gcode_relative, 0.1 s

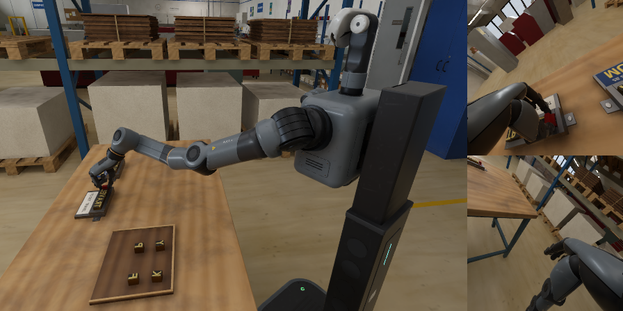R 431 -259 974, 0 0 -100, 100 0 0, 96, tips 17 -13 122, 29 106 123, 6 107 125, -18 107 121. L 682 562 863, 1 -1 -100, -27 -96 1, 6, tips 17 -31 123, 25 -61 125, 6 -45 63, -14 -43 56. Base. Camera -326 781 1445, 68 -60 -43, -65 -76 2

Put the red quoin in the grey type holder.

T2 G91 G1 X0.2 Y0.1 Z-0.5 A0.0 B0.0 C0.0 S0.0
T2 M100 (thumb) -2.3 6.8 2.3
T2 M100 (index) 0.0 -6.9 2.2
